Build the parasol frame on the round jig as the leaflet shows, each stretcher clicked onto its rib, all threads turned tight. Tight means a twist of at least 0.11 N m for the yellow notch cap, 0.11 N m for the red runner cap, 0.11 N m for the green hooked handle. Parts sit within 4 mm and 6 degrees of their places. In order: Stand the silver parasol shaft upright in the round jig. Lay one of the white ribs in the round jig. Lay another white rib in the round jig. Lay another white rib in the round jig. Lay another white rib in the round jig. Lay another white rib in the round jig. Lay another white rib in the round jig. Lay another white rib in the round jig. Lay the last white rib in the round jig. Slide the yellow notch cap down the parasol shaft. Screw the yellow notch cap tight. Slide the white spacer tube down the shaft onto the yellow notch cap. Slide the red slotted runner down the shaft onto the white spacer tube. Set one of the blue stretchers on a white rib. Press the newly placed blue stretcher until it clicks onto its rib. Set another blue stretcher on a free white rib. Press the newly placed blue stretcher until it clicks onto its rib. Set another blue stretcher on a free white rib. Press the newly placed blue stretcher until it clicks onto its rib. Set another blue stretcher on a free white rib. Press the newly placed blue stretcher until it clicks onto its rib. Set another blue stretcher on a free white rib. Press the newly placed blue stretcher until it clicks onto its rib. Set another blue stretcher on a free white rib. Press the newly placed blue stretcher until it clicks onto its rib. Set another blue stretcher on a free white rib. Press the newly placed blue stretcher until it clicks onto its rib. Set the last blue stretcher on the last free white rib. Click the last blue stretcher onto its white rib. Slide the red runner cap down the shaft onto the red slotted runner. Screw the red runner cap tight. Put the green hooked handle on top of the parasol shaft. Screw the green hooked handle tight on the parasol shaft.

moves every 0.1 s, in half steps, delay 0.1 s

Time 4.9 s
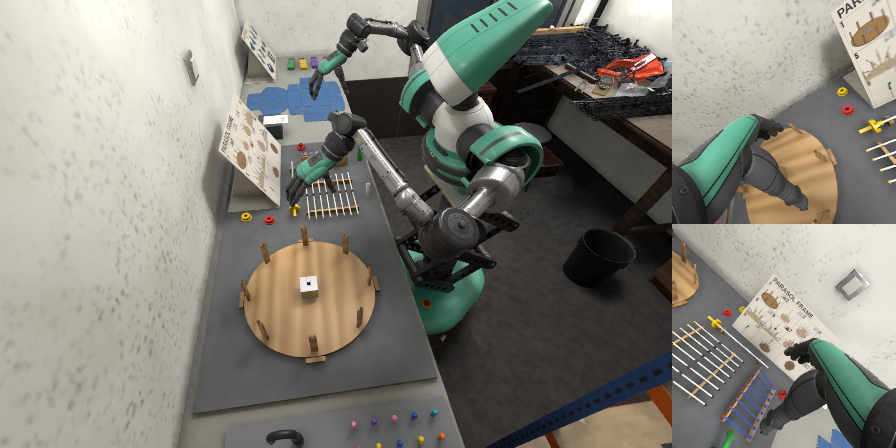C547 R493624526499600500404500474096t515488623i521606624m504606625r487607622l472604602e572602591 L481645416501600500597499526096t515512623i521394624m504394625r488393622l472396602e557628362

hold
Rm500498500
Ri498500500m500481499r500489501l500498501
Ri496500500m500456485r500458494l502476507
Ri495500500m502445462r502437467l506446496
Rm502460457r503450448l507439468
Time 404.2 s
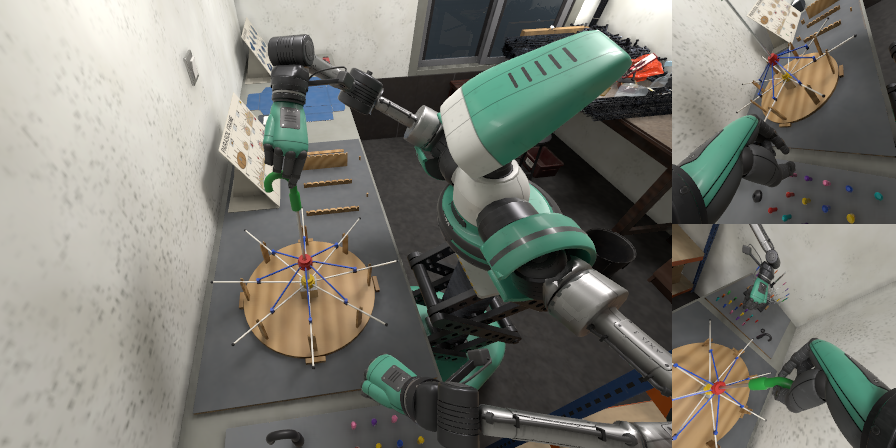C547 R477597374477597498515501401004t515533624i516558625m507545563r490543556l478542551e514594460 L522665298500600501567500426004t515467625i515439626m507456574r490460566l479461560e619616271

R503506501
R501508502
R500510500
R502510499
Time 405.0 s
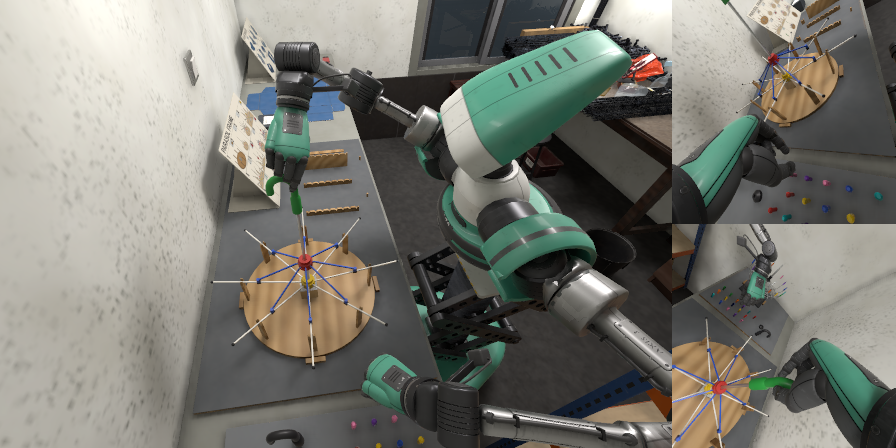C547 R477600374476597500504501400004t515533624i516558625m507545563r490543556l478542551e514595462 L522665298500600501567500426004t515467625i515439626m507456574r490460566l479461560e619616271

R499502498500602500500
R497502499500612500500
R497502499501610502500e536440460
R497502499501592502500
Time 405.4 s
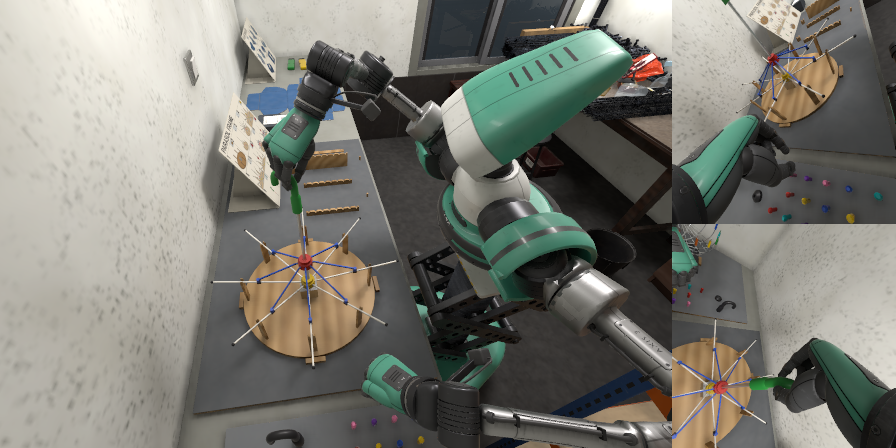C547 R477600374483597516437501423004t514533624i516558625m507545563r490543556l478542551e520586462 L522665298500600501567500426004t515467625i515439626m507456574r490460566l479461560e619616271

R497502499501568502500t503510497i502491497
R498502501501536502500t501503499i500497499
R501502502500514500500t500499500i500501500
Rt500499500
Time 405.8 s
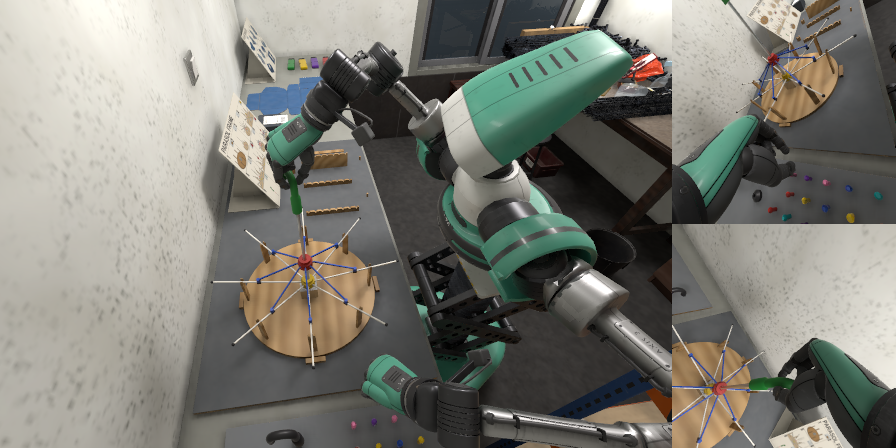C547 R477600374490597521411500455005t514532624i516559625m507545563r490543556l478542551e525578454 L522665298500600501567500426004t515467625i515439626m507456574r490460566l479461560e619616271

Rt501498500i500502500
R500500500t500498500i499502500
Rt500494500i499507500m500500502r500499501l500499501
Rt500494500i499508500r500499502
Rt501496500i500506500m500499507r500498506l501498505
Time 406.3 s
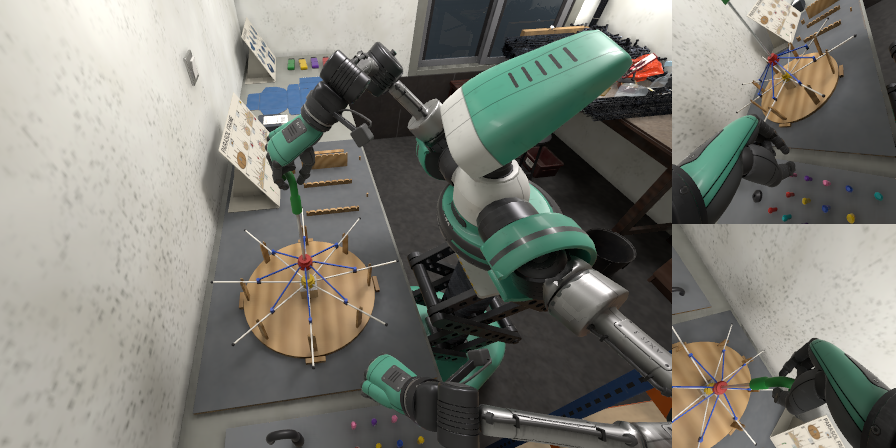C547 R477600374490597521410501455011t514528624i515563625m507545563r490543556l478542551e525578454 L522665298500600501567500426004t515467625i515439626m507456574r490460566l479461560e619616271

Rm500499504r500499504l501499504
Ri500501500m499499507r500499506l501499506
Rm499500505r500499505
Rm500500505r500498503l501499503
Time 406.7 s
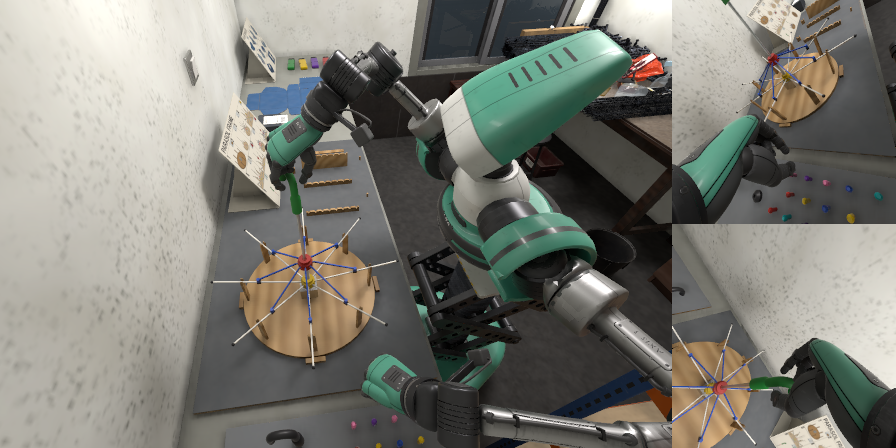C547 R477600374490597521411501455017t515525624i515569625m507544569r490541562l478540556e525578454 L522665298500600501567500426004t515467625i515439626m507456574r490460566l479461560e619616271

Rm500500502r500500502l500500502
Rm500500501r500500501l500500501
R500496500t500497500i500503500m500500501
R500484500t500491500i500509500
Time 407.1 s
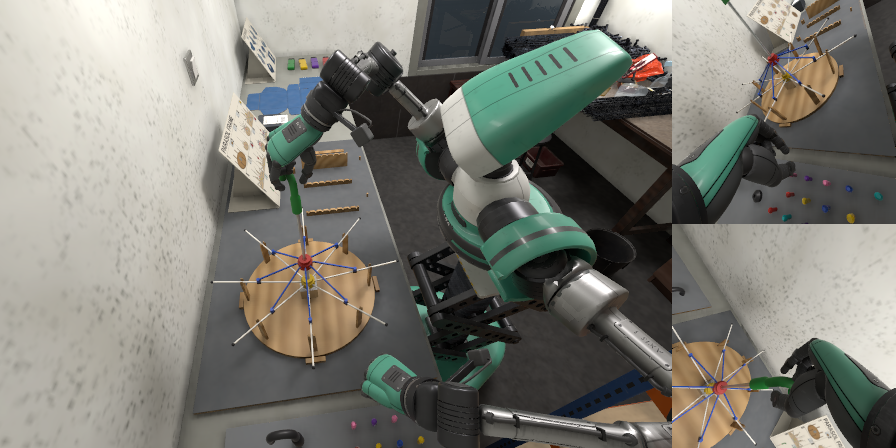C547 R477600374490597521411501455017t515524624i515570625m506543574r490540566l479539560e525578454 L522665298500600501567500426004t515467625i515439626m507456574r490460566l479461560e619616271

R500472500t500489500i500510500
R498460501499498503500e514486491
R496454500495498504500
R487460501488500509500
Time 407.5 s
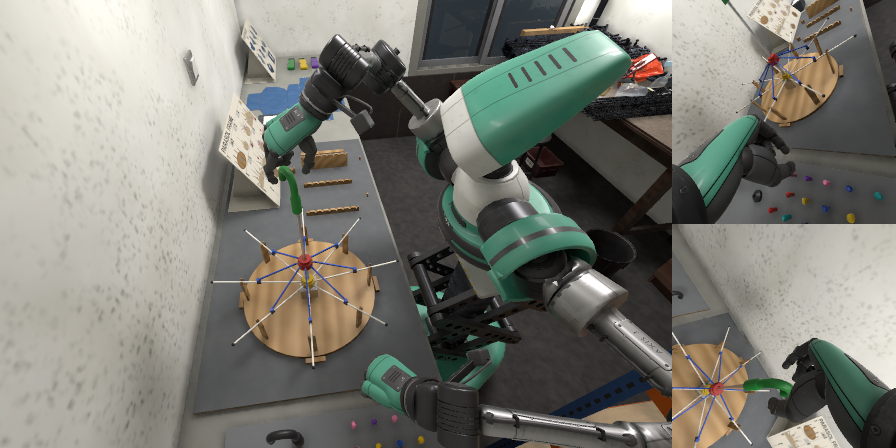C547 R477594374489597520411499455033t515514624i515580625m506543574r490540566l479539560e526577452 L522665298500600501567500426004t515467625i515439626m507456574r490460566l479461560e619616271

R477472502482500513500
R467482504476498520500
R464488505472498522500
R465492503472498522500
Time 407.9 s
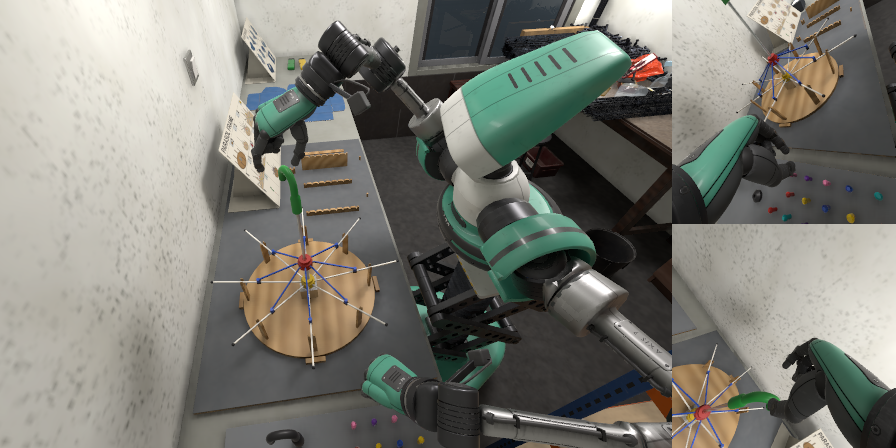C547 R471588374478597506412483455034t515513624i515580625m506543574r490540566l479539560e526577456 L522665298500600501567500426004t515467625i515439626m507456574r490460566l479461560e619616271

R467494502472496522500
R467498502474494521500
R471504503477494519500e497518542
R479518502483496513500
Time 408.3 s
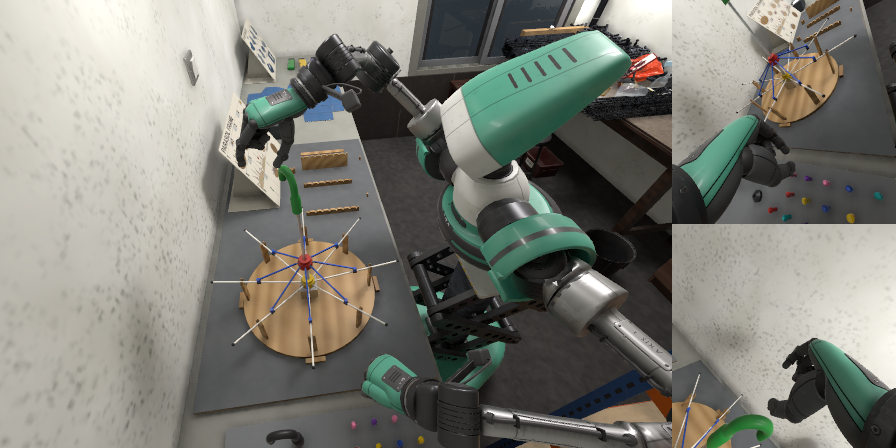C547 R463587374463592486418461458034t515513624i515580625m506543574r490540566l479539560e524582466 L522665298500600501567500426004t515467625i515439626m507456574r490460566l479461560e619616271

R490530502490498508500
R496534501
R501528502
R506518515
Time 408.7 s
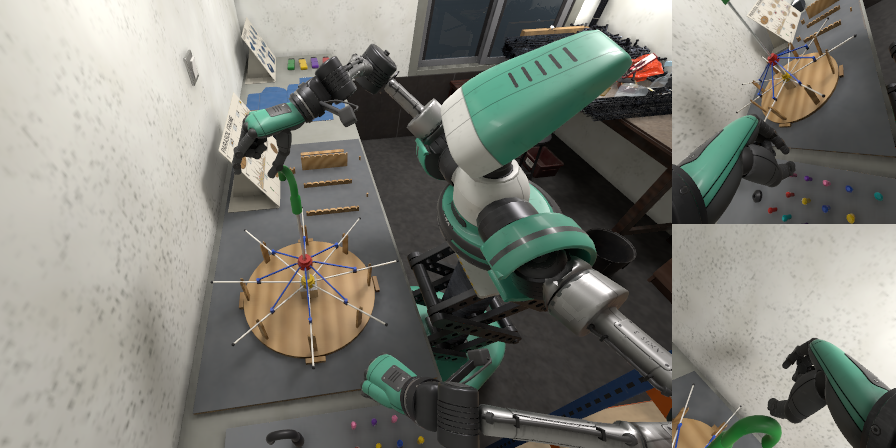C547 R461593374459589480421454460034t515513624i515580625m506543574r490540566l479539560e524585472 L522665298500600501567500426004t515467625i515439626m507456574r490460566l479461560e619616271

R511506530
R532498544
R555498543e528500549
R571498524t500500501e527494537
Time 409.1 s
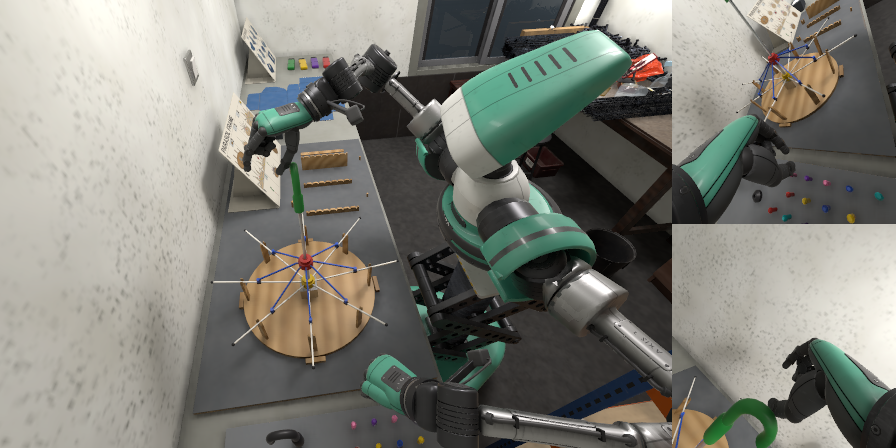C547 R465594380458589480421454460033t515513624i515580625m506543574r490540566l479539560e525587478 L522665298500600501567500426004t515467625i515439626m507456574r490460566l479461560e619616271

R575500499500498500500e519488516
R568500470500492500500e509486495
R555500449502488499500e499482475
R534502431501484497500t500499500e488486457
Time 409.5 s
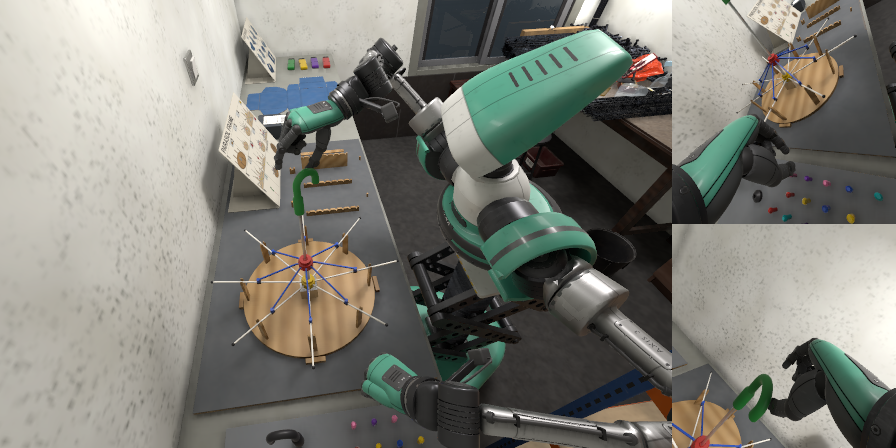C547 R480594378459588479423453457033t515514625i515580625m506543574r490540566l479539560e530585483 L522665298500600501567500426004t515467625i515439626m507456574r490460566l479461560e619616271

R511498423499484498500
R483500427500484500500
R461500438500484500500
R441500458498484501500t502501499
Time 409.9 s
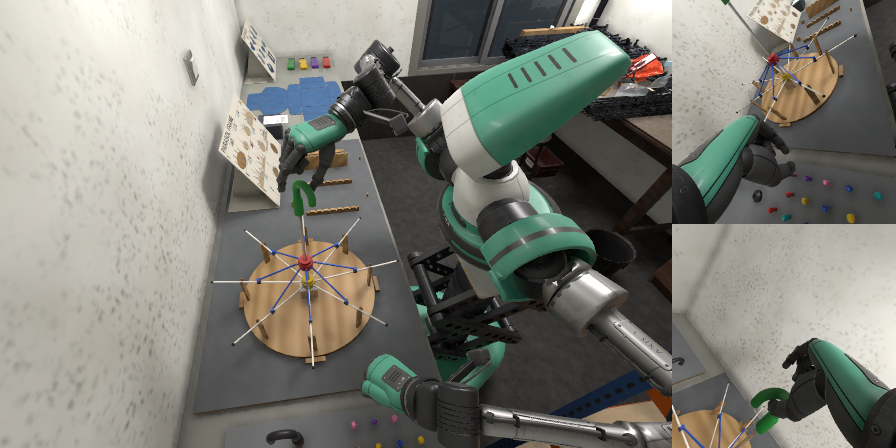C547 R480594363462589475428455448035t514512625i515580625m506543574r490540566l479539560e526583472 L522665298500600501567500426004t515467625i515439626m507456574r490460566l479461560e619616271

R430500480498486501500e478520481
R429500510498486501500
R438500528498486501500
R461500526498490501500
